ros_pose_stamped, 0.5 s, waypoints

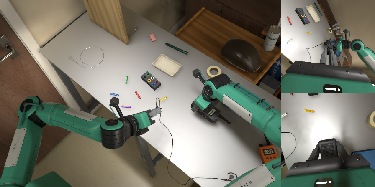R 583 -343 56, 16 26 -95, 76 -65 -5, 55. L 476 -180 207, 63 -57 -53, -11 -74 66, 9. Camera 19 -267 1149, 49 13 -86, 6 -99 -12
right_pose: {position: {x: 0.5828, y: -0.3430, z: 0.0560}, orientation: {x: -0.898, y: -0.411, z: -0.128, w: 0.087}}
right_gripper: {position: 0.0547}
left_pose: {position: {x: 0.4757, y: -0.1802, z: 0.2074}, orientation: {x: 0.872, y: 0.073, z: 0.330, w: 0.354}}
left_gripper: {position: 0.0089}

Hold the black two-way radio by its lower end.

right_pose: {position: {x: 0.5593, y: -0.3258, z: 0.1120}, orientation: {x: -0.898, y: -0.198, z: -0.218, w: 0.326}}
right_gripper: {position: 0.0426}
left_pose: {position: {x: 0.4614, y: -0.2646, z: 0.1845}, orientation: {x: 0.872, y: 0.073, z: 0.330, w: 0.353}}
left_gripper: {position: 0.0000}
